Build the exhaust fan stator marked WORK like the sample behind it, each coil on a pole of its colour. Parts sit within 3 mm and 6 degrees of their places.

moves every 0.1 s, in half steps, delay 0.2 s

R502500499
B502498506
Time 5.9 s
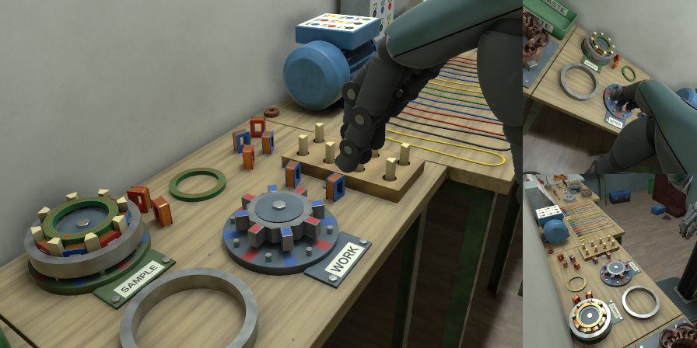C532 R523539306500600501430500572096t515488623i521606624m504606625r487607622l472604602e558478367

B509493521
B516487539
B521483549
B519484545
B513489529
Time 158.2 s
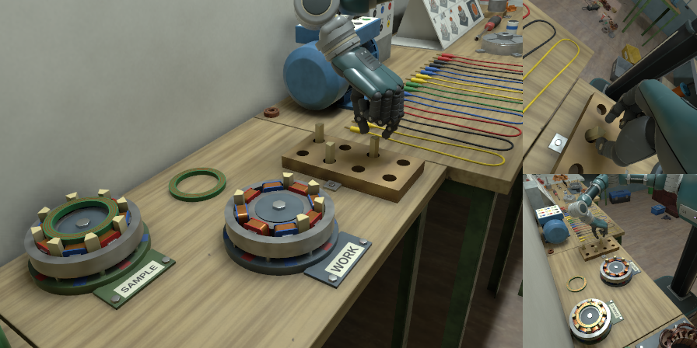C532 R544588423501600501579499439011t515528624i515566625m506543574r490540566l479539559e598524429

R500512497t500504500i500495500
R500506497501498502500t500504500i501495500
Rt500504500i501495500
R500498497t500501499i500498499
Rt501505498i501494498m500500499r500501498l500500499
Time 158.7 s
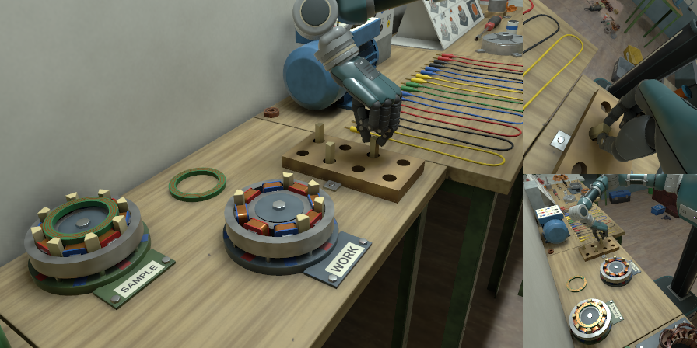C532 R543592423501600501580500440002t515534624i516560626m506543574r490540566l479539559e598525429

Rt501510496i501490496m500500497r500500497l501500497
R500494497t501511496i502490496
R500484497t501511497m500500497r500500497
R500462497m500500497r500500497l501500497
R500432497i501490497m500500497e502456499
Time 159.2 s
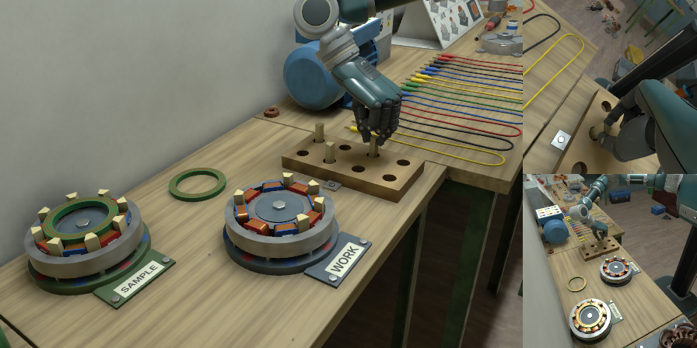C532 R543592423501600501580500441000t515535624i516558625m506544572r490540564l479539557e598525429

R494416492500506500500m500500497r500500497e495442497
R485414481500516500500m500500497r500501497l500500498e493448495
R468438466499534498500
R448466450499556498500m500500497r500501497l500501498
R430490433500574500500
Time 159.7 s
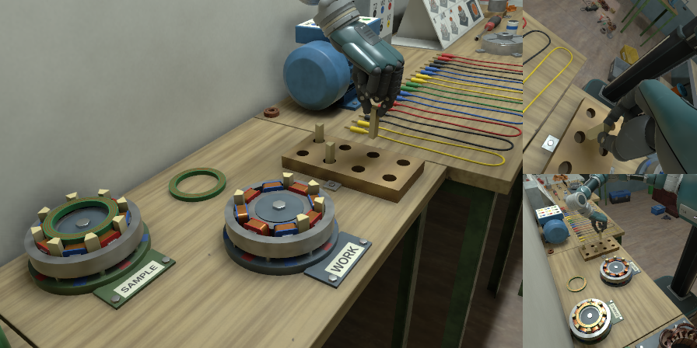C532 R542576421500600501578500437000t515536624i516558625m506544568r490540560l479539554e598516428

R419498424500586500500m500500497r500501498
R414500417500592500500l500501499
R413500416498594501500
R413500416500594503500m500501499r500501499e499494498
R413498419500594503500e495482497
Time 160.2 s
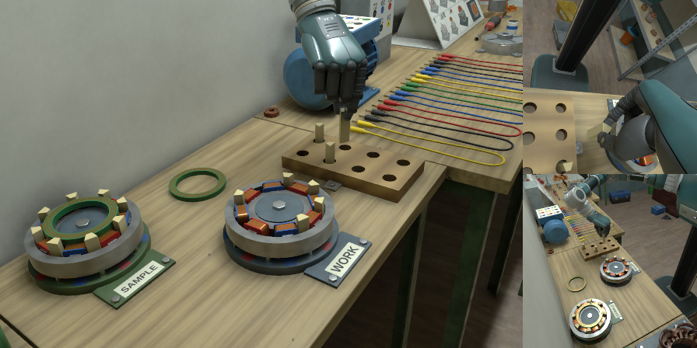C532 R525572406502600501527500404000t515536624i516558625m506544564r490541557l479540552e593516427

R412498417500594503500e488478494
R412498417500594503500e479464489
R414506417500590503500
R418512422502586503500
R434522432500572503500
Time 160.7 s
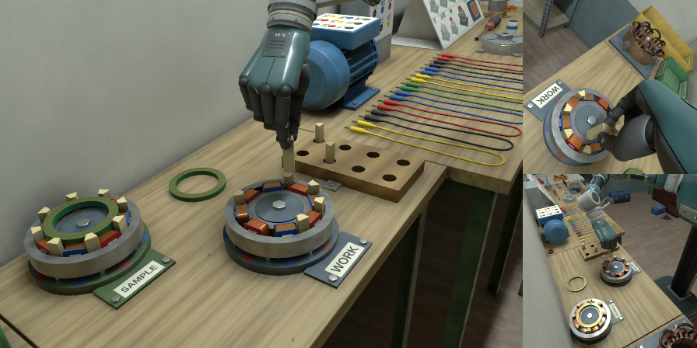C532 R503572386502600500449501414001t515536624i516558625m506545563r490542556l478541551e590511426

R453528450500550503500e447438458
R475528471500530503500e458460467
R489516489
hold
R500500497501500502500
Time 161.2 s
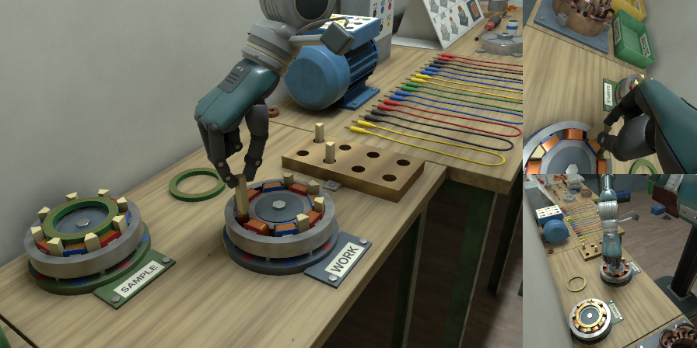C532 R489577373501600499413501450001t515536624i516558625m506545563r490542556l478541551e577496417

hold
hold
hold
R502502499498498501500
R503504500
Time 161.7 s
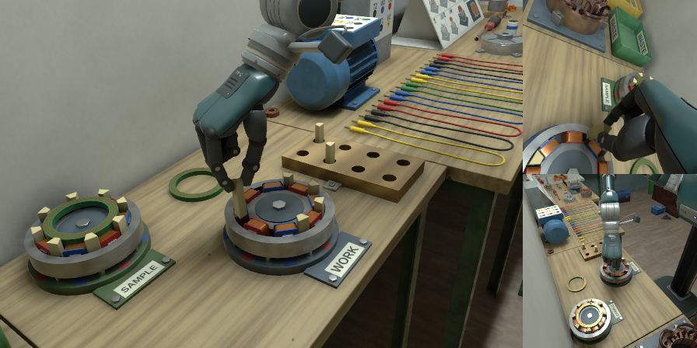C532 R488578372500600499411500454001t515536624i516558625m506545563r490542556l478541551e576496416

R503508500497496502500
R503508498497496502500
R504512499
R504516499
R503526498
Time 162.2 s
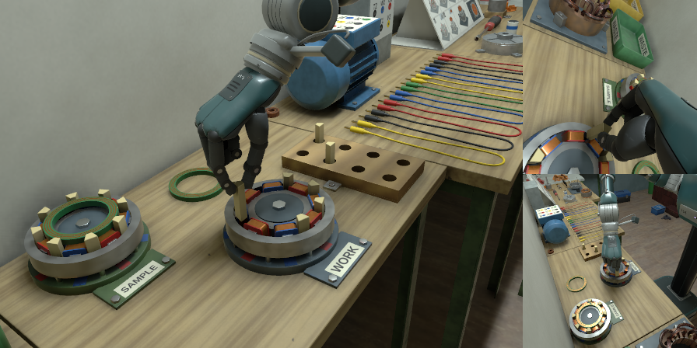C532 R489580373499600498413498451001t515536624i516558625m506545563r490542556l478541551e577499418

R500534497
R499538496
R500536497
R500524497e492510499
R500512497e494506499
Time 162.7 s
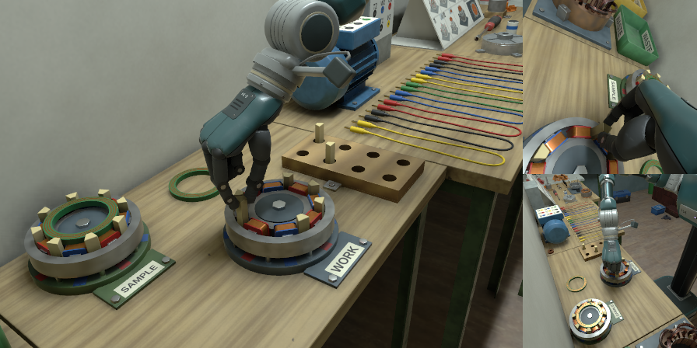C532 R489586373499600497413498451001t515536624i516558625m506545563r490542556l478541551e576502418

Re497504500
hold
hold
hold
R500500497t501508498i501492498r500501500l500501500
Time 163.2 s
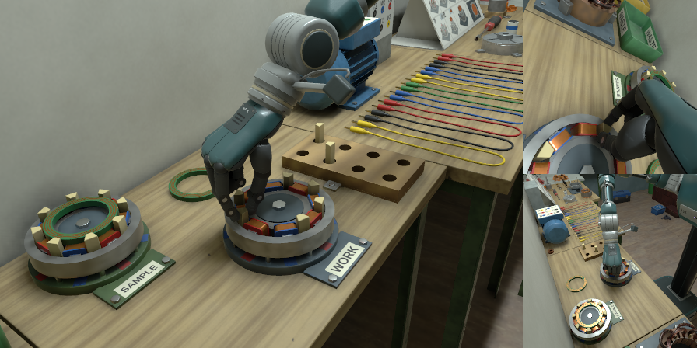C532 R489590373499600497413498451001t515536624i516558625m506545563r490542556l478541551e575503418

R500502497t500503499i500497499
Rt500499500i500501500r500499500l500499500
Rt500499500r500499500l500499500
Rt500498500i500502500
R500498497t500498500i499502500
R500486497t500494500i499506500m500500502r500500501l501500501
R503470500500502500500m500501504r500499502
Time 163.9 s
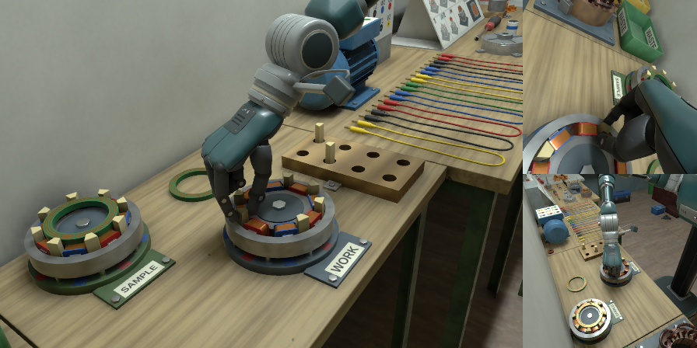C532 R489590373499600497413498451004t515534624i516560625m506545563r490542556l478541551e575503418

R509450511500508500500m500500505r500499506l501499505e525472503
R517438528500516500500m500498507l500499504
R530452558500530500500e560470514
R545476587502544499500r500500502l500500502e582498530
R557496608500554497500m500500502r500500502e599532542
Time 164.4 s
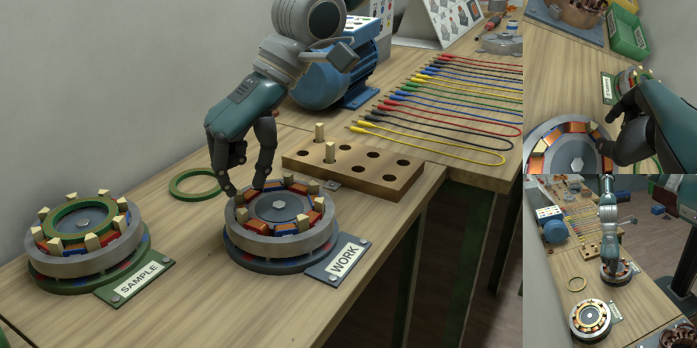C532 R491580377498600497409497458012t515528624i515566626m506544570r491540562l479540555e579498418

R560498618502560499500m500500502l500500502e605544539
R561502623502564499500m500500502r499500502l500500502e603542531
R561498623502564499500m500500502r499500502e592538519
R563500621500564497500l500500502
R563502621502562496500r500500501
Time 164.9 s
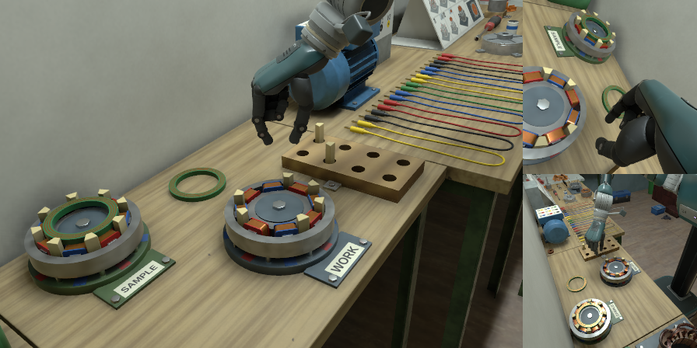C532 R505579405498600499400498506011t515528624i515566626m506543573r490540565l478539558e603503427

R559512617503560498500l501500501
R553524606502554499500e541518501
R542538582502542499500e524520501
R528544555500528497500e514534504
R514534527500516497500
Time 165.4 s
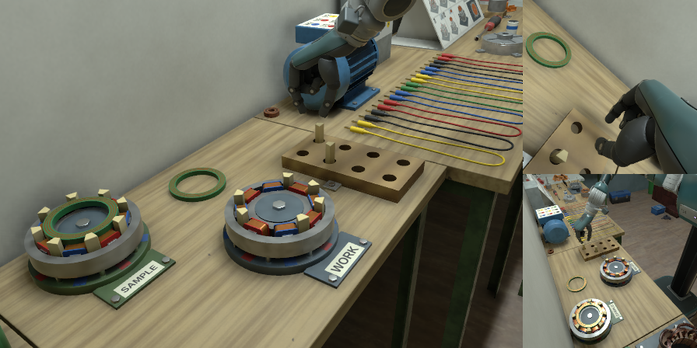C532 R520582434499600499416499553011t515528624i515566626m506543574r490540566l479539560e620510428

R505516509
hold
hold
hold
R500500497
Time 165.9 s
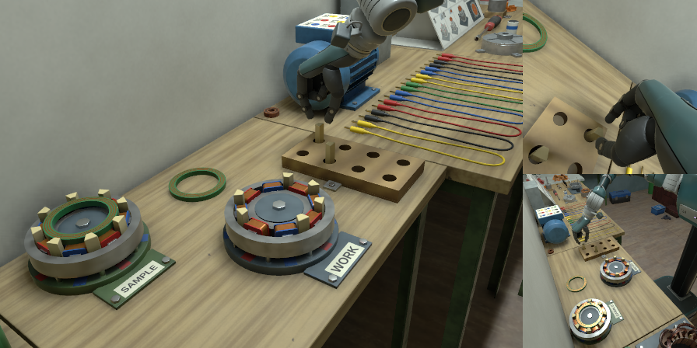C532 R522588440500600499421500562011t515528624i515566626m506543574r490540566l479539560e621514429

hold
R500502497
R500504497
R500510497t500505500i501494500
R500516497
R500520497i501494500
R500516497t500504500i500494500
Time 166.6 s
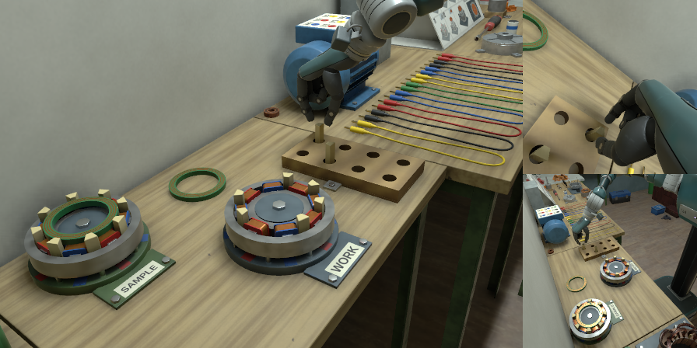C532 R522589440500600500421500562008t515530624i515563626m506543574r490540566l479539560e621515429

R500510497t500504500i500494500
Rt500504500i501494500
Rt500502499i501496498
Rt500506498i501492497m500500498r500500498l500500498
Rt501511496i502489495m500500497r500500497
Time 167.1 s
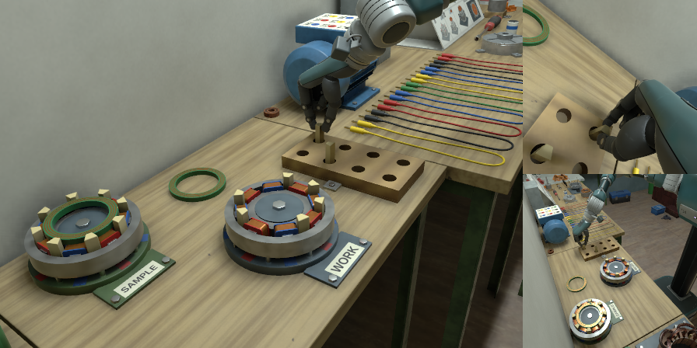C532 R522592440500600500421500562001t515534625i516558627m506543574r490540566l479539560e620516429

R500496497t501512496m500500497l501500497
R500486497t501512496i502489496m500500497r500500497
R500470497m500500497r500500497l501500498
R500442497501498502500i501488496m500500497l500500498
R499418496501496502500m500500497r500500497l500500498
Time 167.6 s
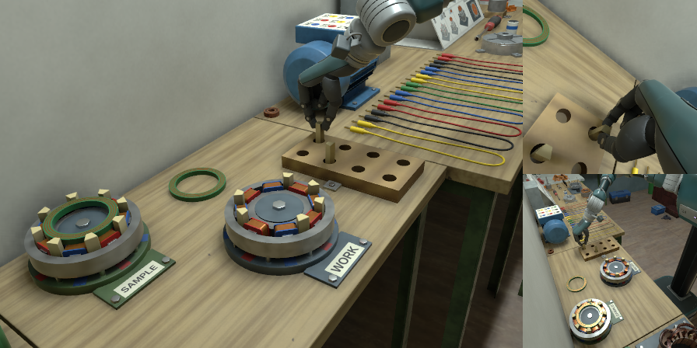C532 R522591440500600500421500561000t515535624i516557625m506543570r490540562l479539557e620516429

R494420487500484500500
R489442476500470500500t502511497m500500497r500501497l500501498e509478495
R480472465500446500500
R474488454500428500500m500500497r500501498l500501498
R468498446500416500500
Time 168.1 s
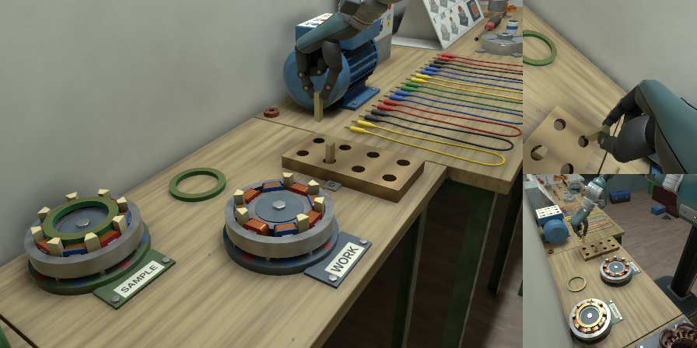C532 R521575437499600500413500549000t515535624i516557626m507544566r490541559l479540554e624511428

R467498442500410500500
R466500440500408500500m500501498r500501499l500501499
R467500439500406500500
R466500440501406502500e427526504
R467498439501406502500r499501499e416524500
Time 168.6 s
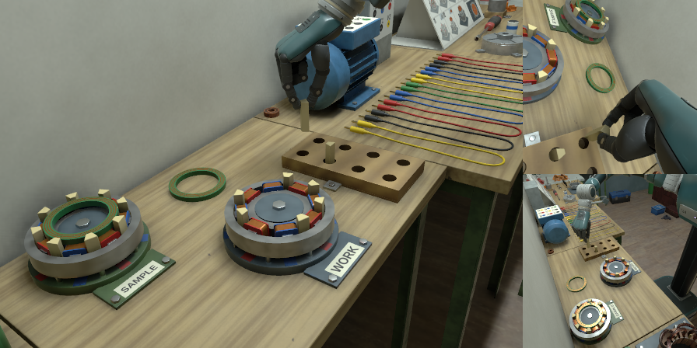C532 R513575424501600499402501478001t515535624i516556626m507544563r490542557l478541552e618513429

R467498439500406500500e404522494
R467500439500406500500e393524487
R466500440498406501500e389518478
R467500439500408500500e384518469
R467500439500408500500e378512459
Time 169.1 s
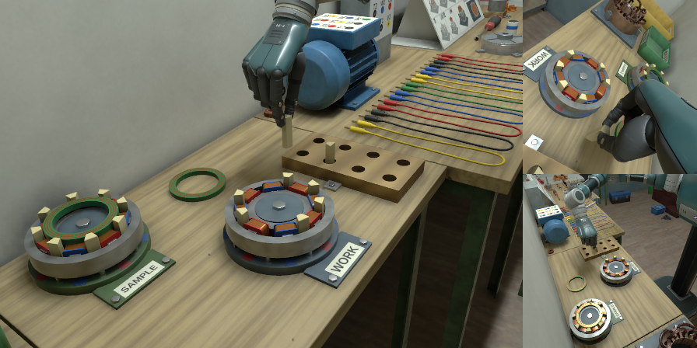C532 R504575410501600500448500414001t515535624i516556626m507545563r490543556l478542551e596519428

R467502439500408500500e382508448
R468504444500412500500
R472508448502422499500
R480512462502440499500
R487514474500460500500
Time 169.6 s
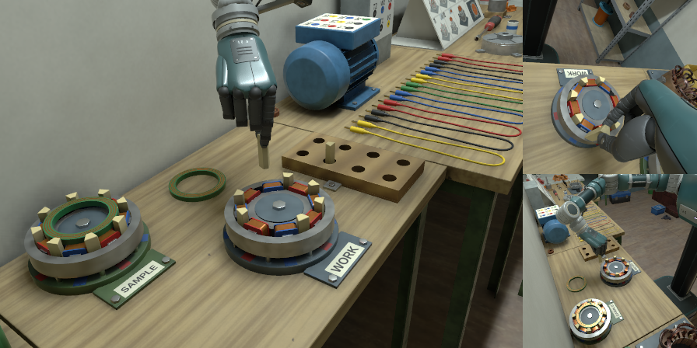C532 R497575397501600499517499401001t515535624i516556626m507545563r490543556l478542551e568521418

R496510488501480502500
R499504493
hold
R500500497
hold
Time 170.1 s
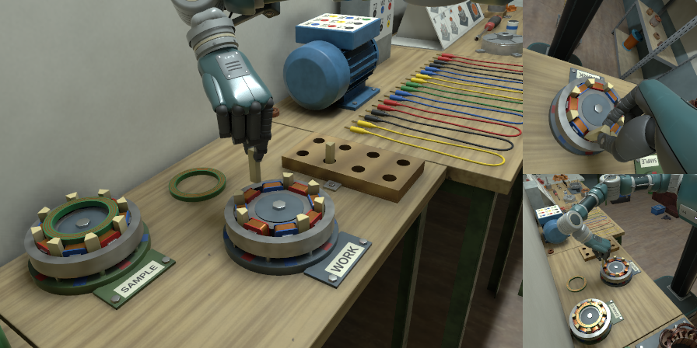C532 R494578391501600500547500412001t515535624i516556626m507545563r490543556l478542551e558524410

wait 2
R502500496
R502504496499500498500
R502506496
R501510494497500500500
R501512494
R502516496
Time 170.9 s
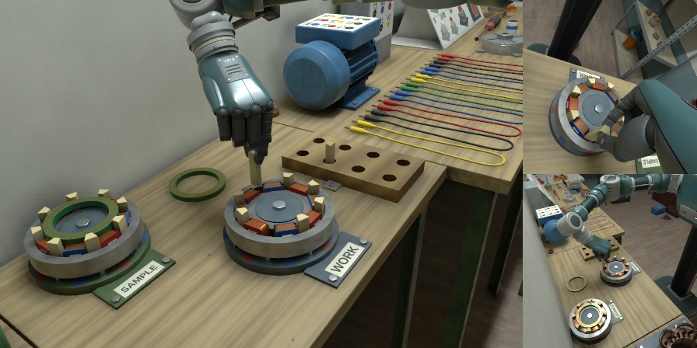C532 R494579391502600499546499411001t515535624i516556626m507545563r490543556l478542551e558524410

R502524496e495506497
R502534496
R500538497
R502538499
R499524498
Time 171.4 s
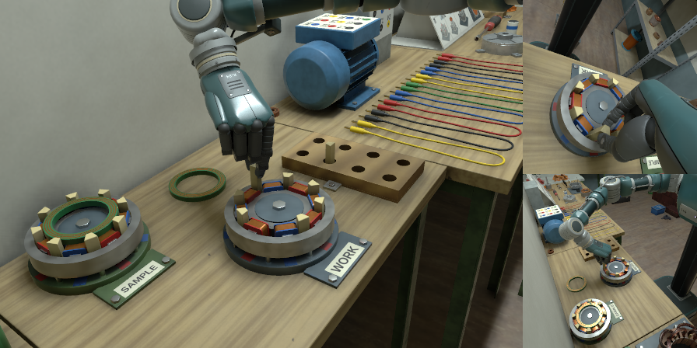C532 R494585391502600499547498412001t515535624i516556626m507545563r490543556l478542551e557526410

R500512497
hold
hold
hold
hold
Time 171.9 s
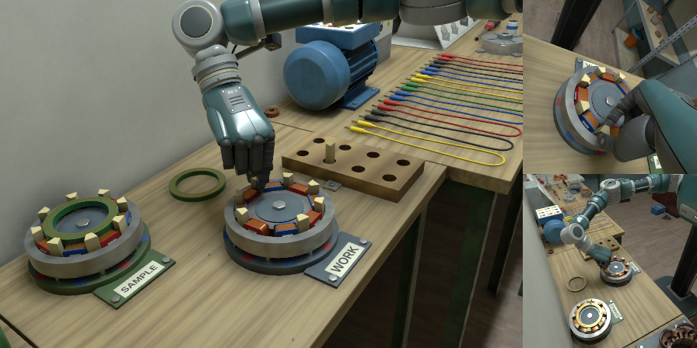C532 R494590391501600499547498412001t515534624i516556626m507545563r490543556l478542551e557529409

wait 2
Rt501508498i501493498
R500502497t500502500i500498500
Rt500499500i500501500
Rt500499500i500502500
Rt501499499i500503499
R500500497t500498500i499503500
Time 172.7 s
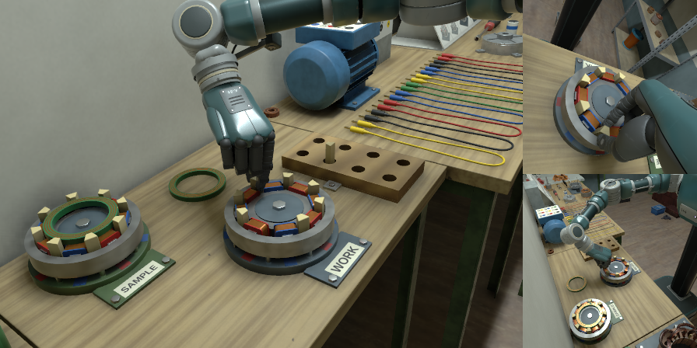C532 R494589391501600499546498411003t515533625i516557626m507545563r490543556l478542551e557529409

R503488498t500494500i499509500m500500502r500499502l500499501
R504470499i499510500m500499507r501497503l500500503
R511438507500496500500t500497500i499507500m500499505r500498506l500499504
R523420520500490500500i499502500m500498505r500499504
R548434541503480500500t500501500i500499500m500498504r500500503l501497504e531458524
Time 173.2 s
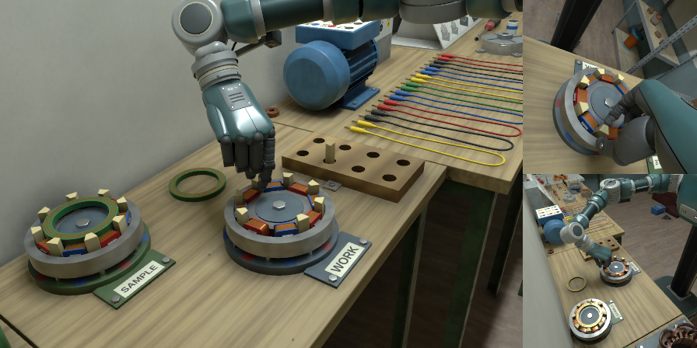C532 R494587391502600499547498412012t515527625i515564625m507544565r490541558l478541552e557528410

R571464564503472500500r500500502l501498503e546468532
R589486580502466499500m500500502r500500502l501499503e558482538
R595500588500462500500m500501502r500500502e563482537
R591526583502462499500r500500502l500500502e560488531
R580548572502468499500r500500502e550502524
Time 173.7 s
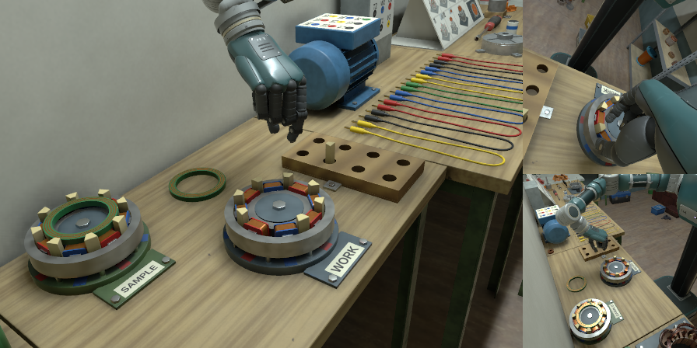C532 R507575403501600500562499421011t515527624i515567625m507541571r490540563l478539558e567520417

R556560548502478499500m499501501r500500502
R532556528502486499500m499501501
R513536510
Rm500501501
hold
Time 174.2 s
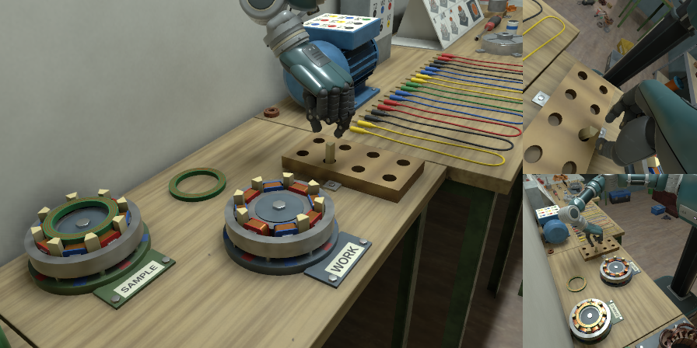C532 R524585419501600500579499438012t515527624i515566625m506543573r490540566l478539560e579521423

hold
R500502497
R500508497t500503500i500498500
R499516496500498500500t500505500i500496500
R499518496500496500500t500505500i500496500
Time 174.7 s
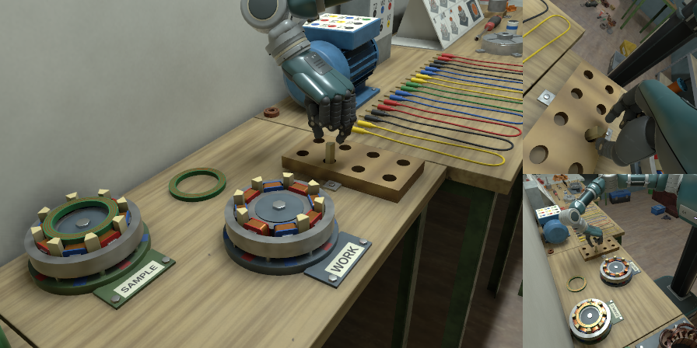C532 R524588420501600501579499439012t515527624i515566625m506544574r490540566l478539560e579522423

R499516496t500505500i500495500
R500512497t500505500i500495500
Rt500505500i500495500
Rt500505500i501495500
Rt500502499i500497499
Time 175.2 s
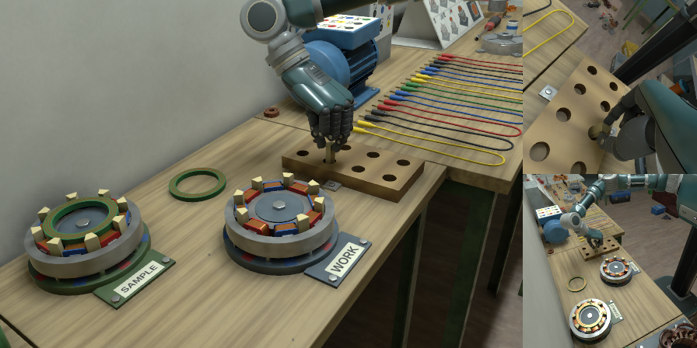C532 R524592420501600501580499440002t515535625i516560626m506544574r490540566l478539560e578524423

Rt501506497i501493497m500500498r500500498l501500498
Rt501511496i502490496m500500497r500500497
R503494498i502490496l501501497
R503486498m500500497r500500497
R500462497m500500497r500500497l501500497
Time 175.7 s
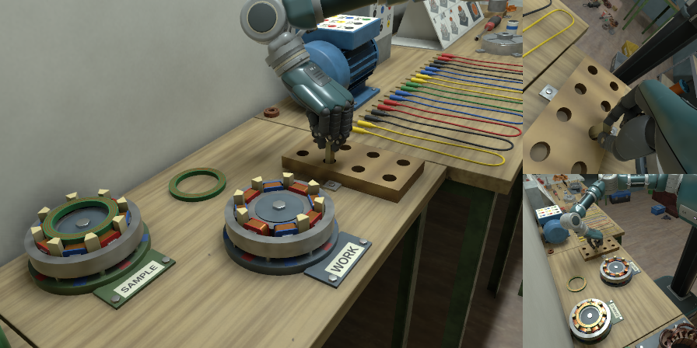C532 R524592420501600501580499440000t515536624i516558625m506544572r490540564l479539558e578525423

R499432496m500500497l500500498e504462499
R496414488501504502500m500500497r500500497l500500498
R490414475500514500500m500500497l500500498e501446494
R477438452500530500500e491460492
R461464421500548500500t502511496m500500497r500501497l500501498e488476491
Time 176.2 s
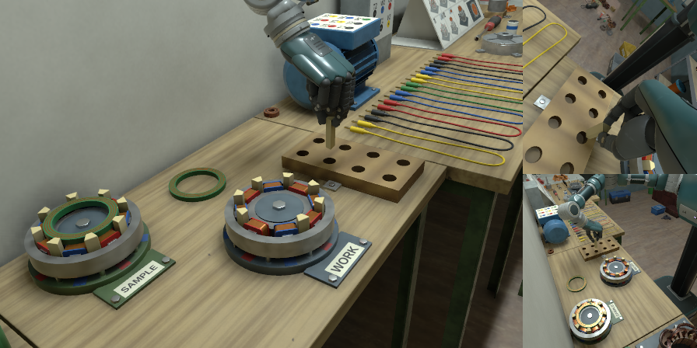C532 R524578419501600501579500439000t515536624i516558625m506544568r490540560l479540555e579518423

R450488394500564500500
R441498381500576500500
R439500375498582501500i501490497m500501498r500501499l500501499
R438500370498584501500e500502500
R441502373498582501500e498490497
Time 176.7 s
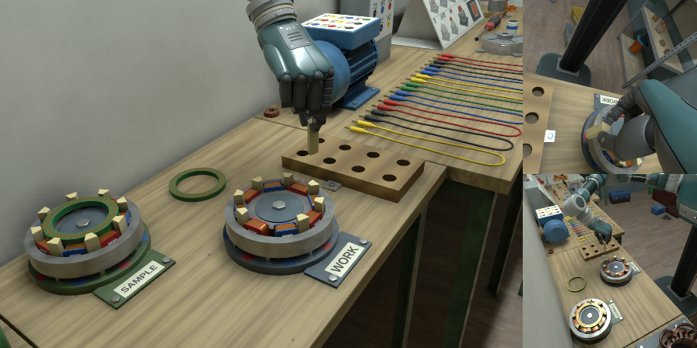C532 R513572397502600501541501409000t515536624i516558625m506544565r490541557l478541552e577513422

R442510378498576501500t501510497r499501499l500501499e488486491
R451520399497564502500e485490491
R465530426498548504500
R478528456500530503500
R490518477
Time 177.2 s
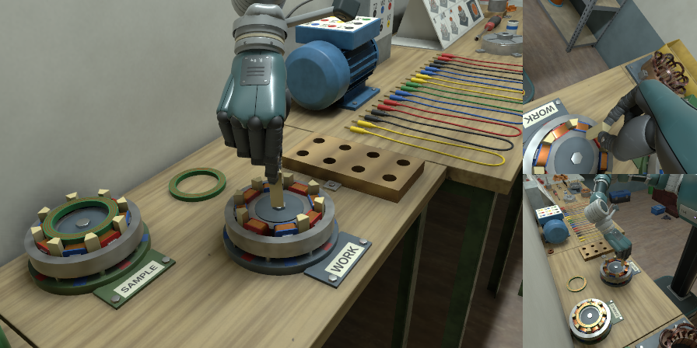C532 R499575369502600500480500402000t515536624i516559625m506545563r490542556l478542551e575511420

hold
hold
hold
R500502500498500501500
R500504500494498502500
R500508503493496501500
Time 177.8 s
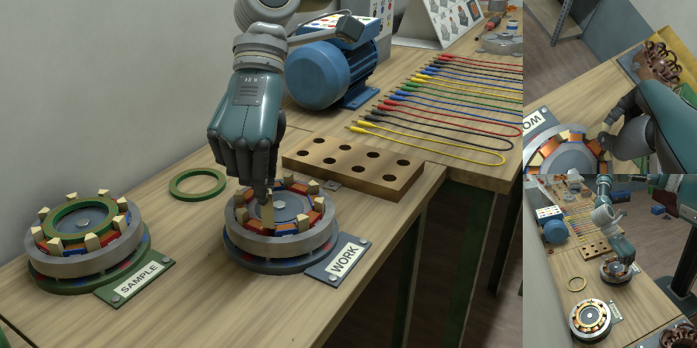C532 R497578365501600500471500404000t515536624i516559625m506545563r490542556l478542551e573511419

R500510503493494501500
R500512503
R501516502
R501526502
R502534499
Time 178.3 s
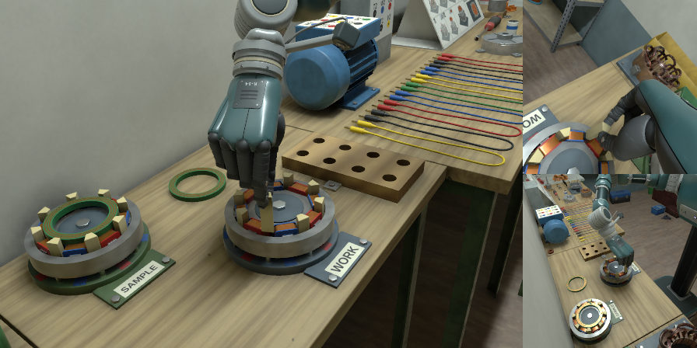C532 R497580366501600494474495404000t515536624i516559625m506545563r490542556l478542551e574515420

R500538497e493516498
R499536496
R499524496
R502512496
hold
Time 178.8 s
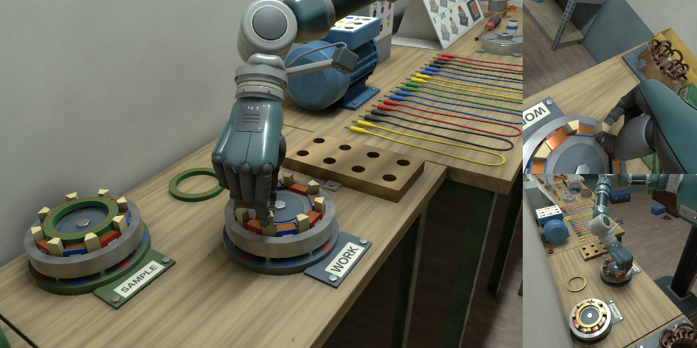C532 R497588366501600495474495404000t515536624i516559625m506545563r490542556l478542551e573519420

R500500497
R500500497
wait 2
R500500497t501505499i501495499
R500502497t499500500i500499500
Rt500499500i500501500
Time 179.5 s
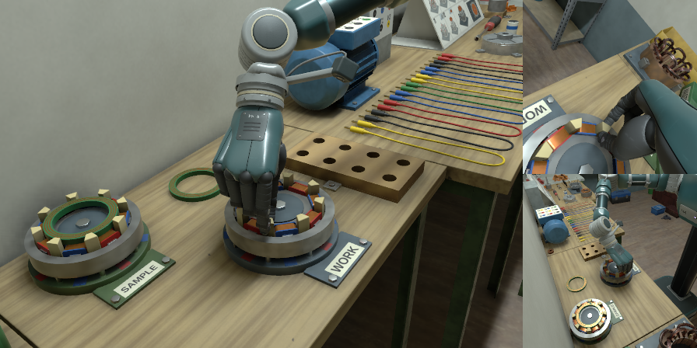C532 R497590366500600495474495404000t515536624i516559625m506545563r490542556l478542551e572520420

Rt500498500i500502500
Rt500498500
R500498497t500497500i499503500
R500490497t500494500i499505500m500498503r500500503l501498502
R499476498m500499503r500499503l500499503
R497460505500504500500m500499507r500498507l501498506
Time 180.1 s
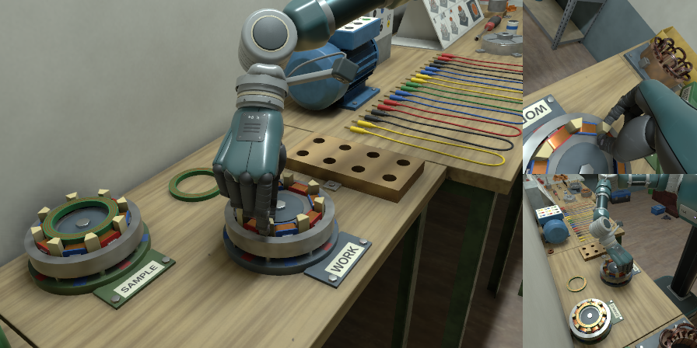C532 R497590366501600495474495404006t515533624i515562626m506545563r490542556l478542551e572520420

R493452513500510500500t500498500l500499503
R484462528501520502500t500493500i500506500e514476504
R475480543503528500500t500488500i500511500m500500502r500500502l500500502e510480503
R467494554502534499500t500484500i500516500m500500502r500500502e507490502
R465500558502536499500t500482500i500518500m500500502e507494502
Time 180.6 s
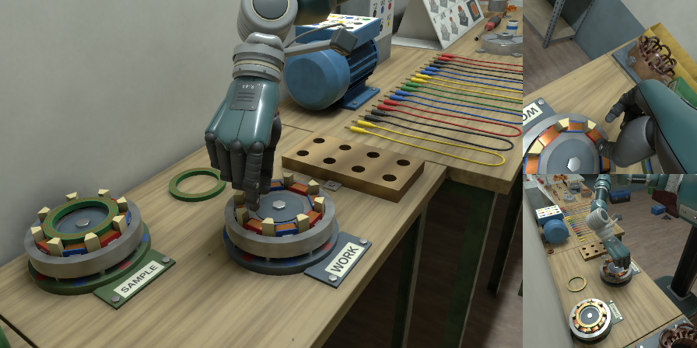C532 R494581370500600495465495406016t515525624i515569626m507544570r490540563l478540556e575516421

R463500560503538500500t500481500i500518500m500500503r500500502l501500502
R465500558503538500500t500481500i500518500
R464498561503540500500t500482499i500516499
R464500561502538499500t500487499i500511498l500499501
R463508560502538499500e491496495
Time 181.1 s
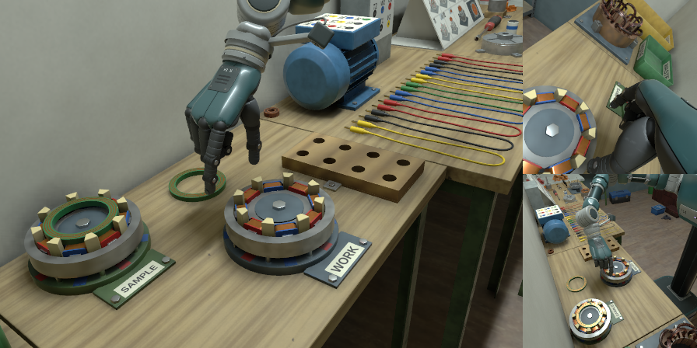C532 R485581385499600496437497422058t515497625i515598626m507543574r490540566l479540559e576514421

R463522560502538499500e484500492
R463532560503538500500
R465540558503538500500
R465546558504538499500
R463544557502538499500
